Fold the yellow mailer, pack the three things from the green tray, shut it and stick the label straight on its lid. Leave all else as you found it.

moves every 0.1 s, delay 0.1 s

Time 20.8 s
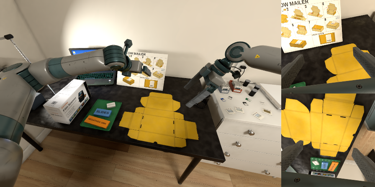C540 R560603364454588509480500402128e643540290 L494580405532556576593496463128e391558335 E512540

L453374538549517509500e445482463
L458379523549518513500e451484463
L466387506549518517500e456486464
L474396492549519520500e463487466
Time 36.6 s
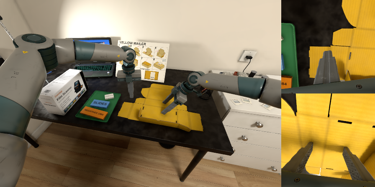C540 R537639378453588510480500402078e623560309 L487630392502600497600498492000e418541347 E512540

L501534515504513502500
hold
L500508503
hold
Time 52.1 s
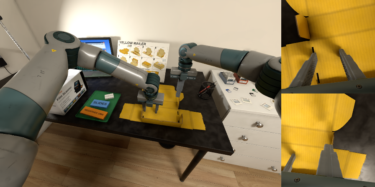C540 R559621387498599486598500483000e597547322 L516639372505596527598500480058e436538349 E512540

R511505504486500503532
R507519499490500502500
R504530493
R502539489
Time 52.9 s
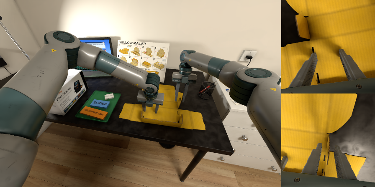C540 R562632386495596471598500483032e589557324 L516639372505596527598500480058e436538349 E512540

hold
hold
hold
R500500500500500500468
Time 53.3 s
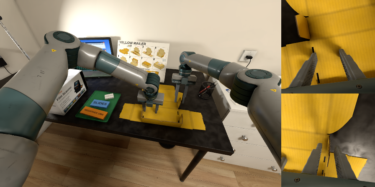C540 R562633386495596471598500483032e590558324 L516639372506596527598500480058e436538349 E512540

hold
hold
hold
hold
hold
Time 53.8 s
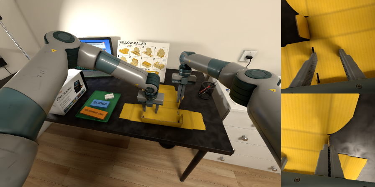C540 R562633386495596471599500483002e590558324 L517639372506596527598500480058e436538349 E512540

R501498498506500499500
R500496497512500497500e537482488 Le502511502
R500494494520500496500e554473481
R500493492524500495500
R499492490527500495500
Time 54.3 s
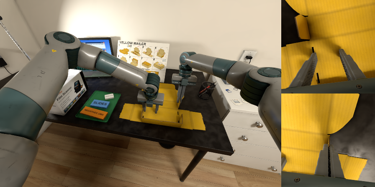C540 R562633385498599484599500483002e603551320 L517639372506596527598500480058e436538349 E512540

R499492488530500495500
R498493485532500495500
R497495483533500495500
R496498480527499496500
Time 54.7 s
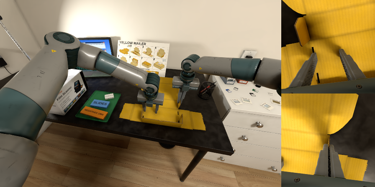C540 R561630382503599517598499483002e619543311 L517639372506596527598500479058e436538349 E512540

R495501478518499497500
R494505476
R493509474 L498514499
R491513473
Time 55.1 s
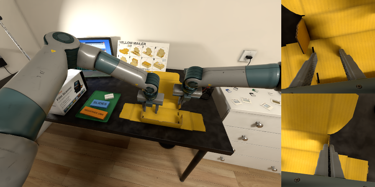C540 R561629378507592539598500482002e624541308 L516639372506596526598500478058e435538349 E512540

R491518472496498501500
R491524475
R493532480
R494536487
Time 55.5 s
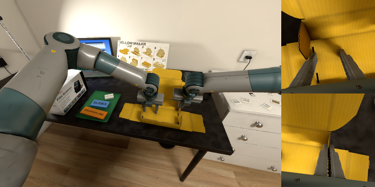C540 R560631372507591540598501481003e626543307 L516639372506596527598500478058e436539350 E512540

R496538492
R496538495
R497537497
R497532498
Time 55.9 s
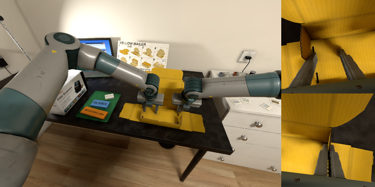C540 R559636370507592539598501481003e626546308 L517639373506596528598500479058e436539351 E512540

hold
R497522499
hold
hold
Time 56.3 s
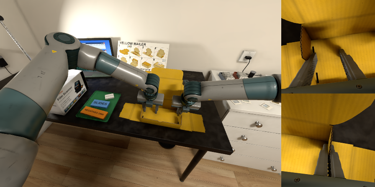C540 R559639370507592539598500482002e625548309 L517639373506596528598500479058e436539351 E512540

L500497498497500501500
L501479495e500483497
L501459494495500501500e498471494
L500441497494500501500
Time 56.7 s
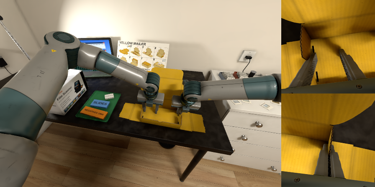C540 R559639369507592538598500482002e625547308 L517635371505597525598500479058e436536349 E512540

L491440503491500502500
L482449509488500503500
L473473515488500503500
L471497517489500502478
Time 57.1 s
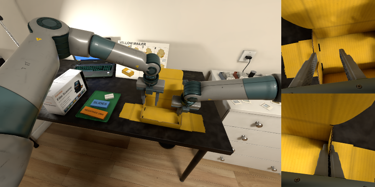C540 R559639370507592539598500482002e625547308 L514620372503598517598500479058e433528348 E512540

L477520514
L486532510
L495536506
L498535504e505519505
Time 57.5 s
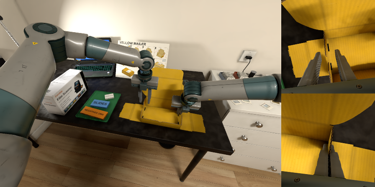C540 R559639369507592539598500482002e626547308 L507624376502600509598500479036e428532348 E512540

L500525502e505511503
L500515501
hold
hold
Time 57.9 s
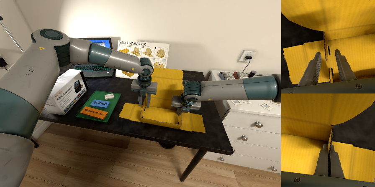C540 R559639369507592539598500482002e625547308 L507632376502600509598500479036e429536349 E512540

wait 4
L500501501
L500502502
hold
hold
hold
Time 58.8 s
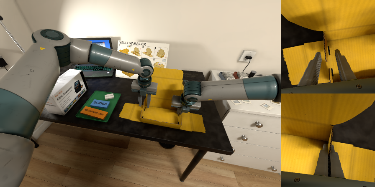C540 R559639369507592539598500482002e625547308 L507632377502600509598500479036e429536349 E512540

hold
L499500500500500500464
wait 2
L500501501
L500501501
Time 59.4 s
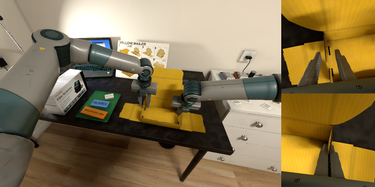C540 R559639369507592539598500482002e625547308 L507632377502600510598500479035e429536349 E512540

hold
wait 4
R500500501500500500500
hold
hold
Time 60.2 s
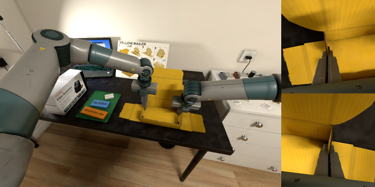C540 R559639369507592538598500482002e626547307 L507632376502600509598500479002e429536348 E512540

hold
hold
R499501499
R500499499500500500500
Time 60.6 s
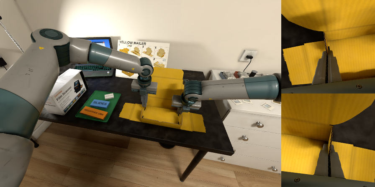C540 R559639369507592538598500482002e625547306 L507632376502600509598500479002e429536347 E512540

hold
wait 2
R500499499500500500518
hold
hold
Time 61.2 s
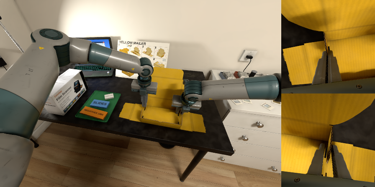C540 R559639368507592538598500482020e626547306 L507632376502600509598500479002e429536347 E512540

L499504498503501499500
L499508497508500498500
L498511496512500497500
L498515494514500497500
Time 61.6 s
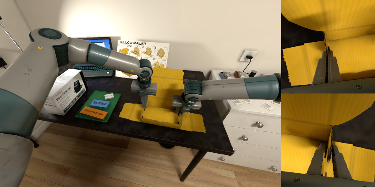C540 R559638369507592538598501482020e626547306 L507633376503599516598500479002e427535347 E512540

L497517494513500497500
L497520494510500498500
L498523495506500499500
L498525496
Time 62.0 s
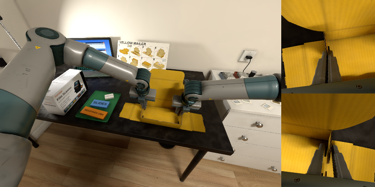C540 R559639369507592538598501482020e626547307 L507635375506595530598500479002e426535348 E512540

L499527498
L499527500
L498523499
L498523499
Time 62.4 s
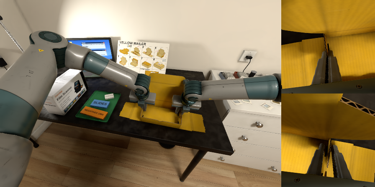C540 R559639369507592538598501482020e626547307 L507639375507594532598500479003e426538348 E512540

hold
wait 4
R499500501499498500500
R499501501498498500500
hold
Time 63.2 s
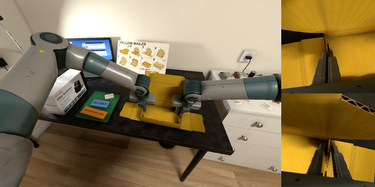C540 R559639369507592538598500482020e626547308 L507639375507594532598500479002e426538349 E512540

hold
hold
hold
R498505494500503500500
R495509489500506500500
